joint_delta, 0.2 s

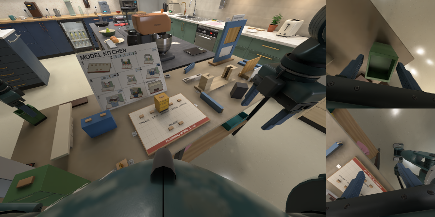R joints 134 70 -110 131 115 -96 142, 311 -264 232, 1 1 -100, -99 -13 -1, 78. L joints 81 62 -81 33 86 -87 -53, 460 661 69, 0 0 -100, 40 92 0, 78. Torso joints 449. Base. Head 0 47. Camera 109 0 466, 68 0 -73, 0 -100 0

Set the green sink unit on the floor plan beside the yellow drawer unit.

L500500500500500500500460 B500500500
